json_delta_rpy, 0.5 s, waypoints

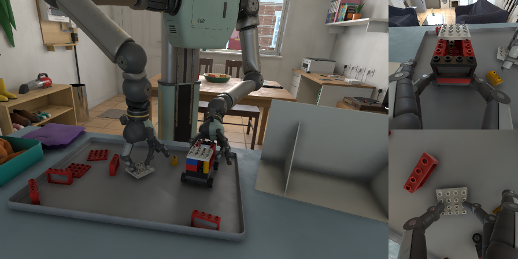R 392 -425 37, 0 0 -100, -29 96 0, 35, tips 0 -26 145, 23 94 136, 0 26 147, -23 93 137. L 453 -222 48, 62 -65 -44, -74 -67 -7, 58, tips 0 39 145, 23 -77 145, 0 -36 147, -23 -78 145. Base. Camera 984 -638 410, -76 52 -38, 54 84 6

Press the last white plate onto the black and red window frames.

{"right": {"position": {"x": 15.5, "y": 41.8, "z": 64.9}, "rotation": {"roll": -0.3, "pitch": -0.1, "yaw": -16.3}, "grip": 0.16, "thumb": {"thumb_x": 0.0, "thumb_y": 13.1, "thumb_z": -4.0}, "index": {"index_x": 0.0, "index_y": -13.3, "index_z": 8.0}, "middle": {"middle_x": 0.0, "middle_y": -21.6, "middle_z": -7.0}, "ring": {"ring_x": 0.0, "ring_y": -12.5, "ring_z": 7.0}}, "left": {"position": {"x": 0.0, "y": -0.1, "z": -0.9}, "rotation": {"roll": 0.2, "pitch": 0.0, "yaw": 0.0}, "grip": 0.34, "thumb": {"thumb_x": 0.0, "thumb_y": -18.4, "thumb_z": -3.4}, "index": {"index_x": 0.0, "index_y": -0.7, "index_z": -0.5}, "middle": {"middle_x": 0.0, "middle_y": 28.6, "middle_z": -7.0}, "ring": {"ring_x": 0.0, "ring_y": -0.2, "ring_z": -0.3}}, "base": {"forward": -0.2, "left": 0.0, "turn_left": 0.0}}
